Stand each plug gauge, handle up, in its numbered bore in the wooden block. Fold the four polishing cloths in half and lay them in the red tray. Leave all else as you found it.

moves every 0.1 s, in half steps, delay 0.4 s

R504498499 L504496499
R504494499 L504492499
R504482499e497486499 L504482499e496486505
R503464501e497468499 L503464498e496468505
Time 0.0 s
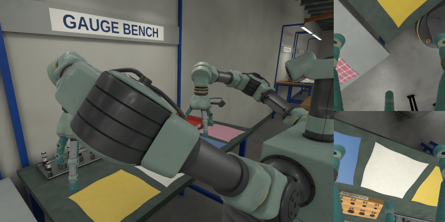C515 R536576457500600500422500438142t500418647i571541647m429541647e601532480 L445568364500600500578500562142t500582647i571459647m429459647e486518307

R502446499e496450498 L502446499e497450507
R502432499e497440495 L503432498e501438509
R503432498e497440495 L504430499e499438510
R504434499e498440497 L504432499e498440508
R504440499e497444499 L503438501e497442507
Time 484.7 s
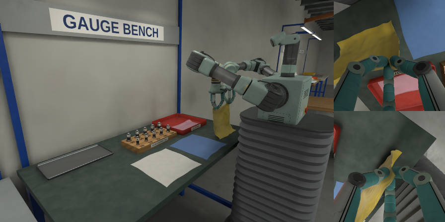C515 R612579598505600496574494433004t500492647i508506647m491507647e673515629 L578577555505600496444499417004t500509647i509493647m492494647e538506500

R472536523 L470536524502494503500
R474536522 L472538523502494503500
R475536521501500502500 L472540523502494503500
R475538521502500503500 L472538523504494502500
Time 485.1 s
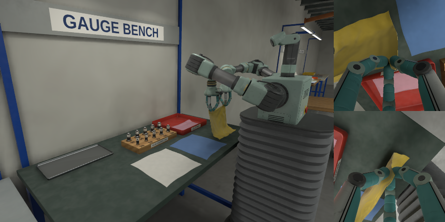C515 R607585603503600497574495433004t500492647i508506647m491507647e670518630 L572583561504600497447499415004t500509647i509493647m492494647e537509502

R477540520 L474540522503494501500
R477540520 L474542522503494501500
R478542517 L477544520501494502500
R479542516502500503500 L476546518502496503500
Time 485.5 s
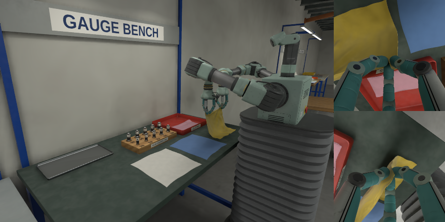C515 R602591607503600498574496433004t500492647i508506647m491507647e667522630 L567589566503600498450499413004t500509647i509494647m492494647e537513504

R483544514 L479546516502496503500
R484544513 L481548515
R486544512 L483548514502496503500
R486542512503500501500 L483548514
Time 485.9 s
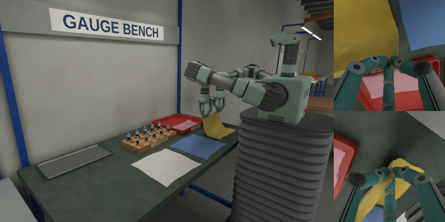C515 R598598611502600498574497433004t500492647i508506647m491507647e664526631 L563596570502600499453500412004t500509647i509494647m492494647e536518506

R489536509 L486542512
R490528507504500502500 L488534508501498502500
R493520504 L493524504503498501500
R497512502 L497514502
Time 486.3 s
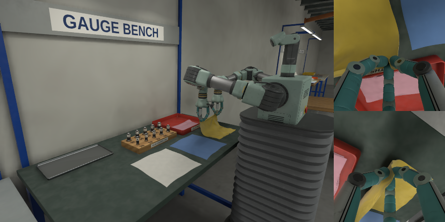C515 R596604613501600499574499433004t500492647i508506647m491507647e662530631 L560603572501600499454500411004t500509647i509494647m492494647e536524509

L498506501
hold
R501498497
L501498497
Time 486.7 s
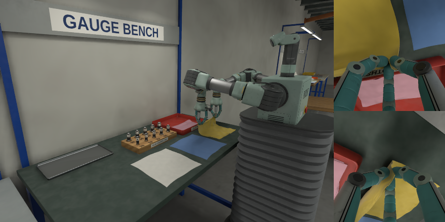C515 R594610615500600501574500433004t500492647i508506647m491507647e660534631 L557610574500600500455500410004t500509647i509494647m492494647e536528511

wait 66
L501498497
R499500498 L499500498
R497504502 L496504501
R492510505 L492510505
R488514510 L488516508
R484518513 L486518512
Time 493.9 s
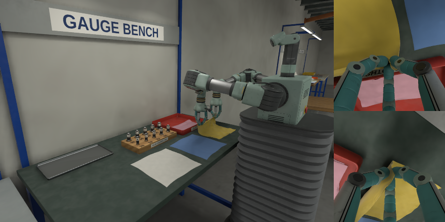C515 R594611615500600501574500433004t500492647i508506647m491507647e660534631 L557611575500600501456501410004t500509647i509494647m492494647e536529511

R483518514 L483520511
R483520514 L482520512
R484518513 L483520511
R487516509 L487516509
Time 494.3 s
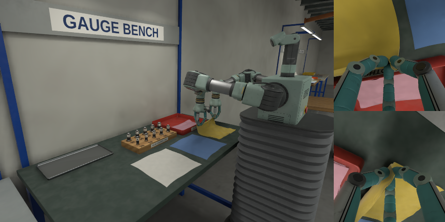C515 R592613616500600501574500433004t500492647i508506647m491507647e659536631 L556613576500600501456501410004t500509647i509494647m492494647e536530511

R492510505 L490512507
hold
R500500500
hold
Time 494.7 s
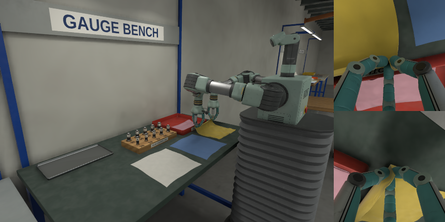C515 R590616619500600501574500433004t500492647i508506647m491507647e656538630 L553616578500600501456501410004t500509647i509494647m492494647e536533513

hold
hold
Lt500508498
hold
Lt500508498
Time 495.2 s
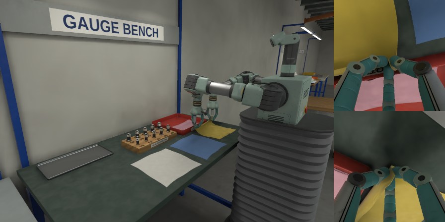C515 R588618620500600501574500433004t500492647i508506647m491507647e655539630 L552618579500600501456501410004t500509647i509494647m492494647e537535514

Lt500513501
Lt500515502
Lt500516502
Lt500516501
Lt500515500
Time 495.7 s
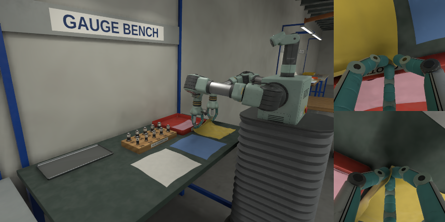C515 R588618620500600501574500433004t500492647i508506647m491507647e655539630 L552618579500600501456501410008t500516645i509495647m491495647e537535514

Lt500511499
hold
hold
Lt500501500
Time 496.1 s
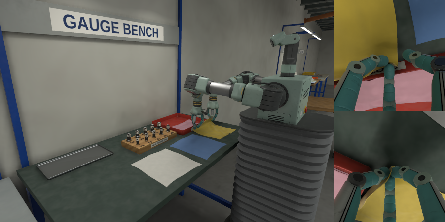C515 R588618620500600501574500433004t500492647i508506647m491507647e655539630 L552618579500600501456501410021t500535647i509495647m491495647e537535514

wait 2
Rt500492499
hold
Rt500492499
Rt500488501
Rt500487501
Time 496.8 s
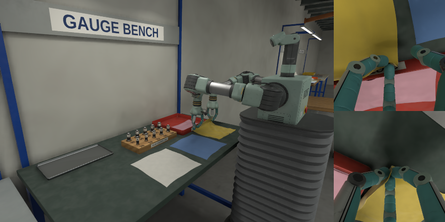C515 R588618620500600501574500433004t500492647i508506647m491507647e655539630 L552618579500600501456501410029t500547646i509495647m491495647e537535514

Rt500486501
Rt500485501
Rt500484500
Rt500485500
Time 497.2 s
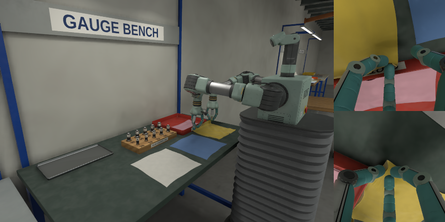C515 R588618620500600501574500433009t500482646i509505647m491505647e655539630 L552618579500600501456501410029t500547646i509495647m491495647e537535514

hold
Rt500496500
hold
hold
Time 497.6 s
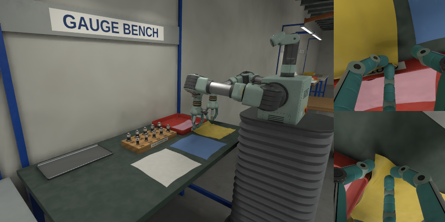C515 R588618620500600501574500433022t500462647i509505647m491505647e655539630 L552618579500600501456501410029t500547646i509495647m491495647e537535514

L501494497
R501496497 L502490496500504500500
R501494497 L504482495500508500500
R501492497 L506476494500514500500
R502488496 L507468493500520500500
R502486496 L508464490500524500500
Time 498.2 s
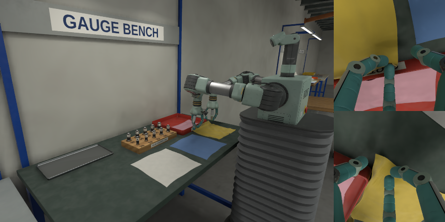C515 R588618620500600501574500433028t500453647i509505647m491505647e655539630 L552618579500600501456501410029t500547646i509495647m491495647e537535514

R502484496 L511466488500526500500
R504482495 L513472487501528502500
R504480495 L513478487501532502500
R504478492 L510486486500538500500
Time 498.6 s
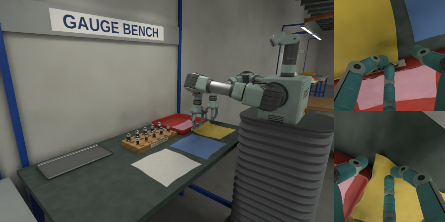C515 R588617620500600501574500433028t500453647i509505647m491505647e655539630 L552615579500600501450501413029t500547646i509495647m491495647e537533513

R504476492 L510488486500542500500
R508476490 L512492485500546500500
R510476486 L515494486500548500500
R514478481 L515496483500548500500
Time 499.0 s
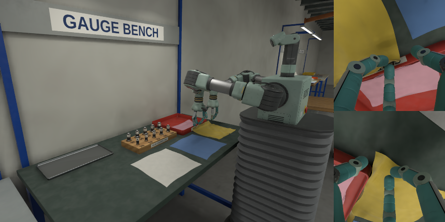C515 R589615619500600501574501433028t500453647i509505647m491505647e656537630 L554611577500600501437501422029t500547646i509495647m491495647e536529512

R516482477 L517496482500548500500
R520486475 L517498482500548500500
R523490470 L517498482500548500500
R524494467 L517498482501548502500
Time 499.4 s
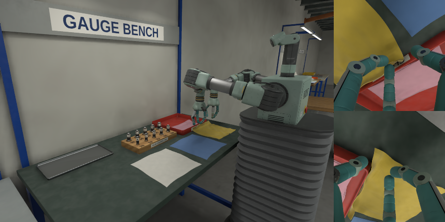C515 R590612618500600501574501433028t500453647i509505647m491505647e657535630 L556609575500600501420500440029t500547646i509495647m491495647e536527511

R526496466 L517496482501548502500
R526498466 L517496482501548502500
R524498467 L515498483500548500500
R524498467 L517498482500546500500
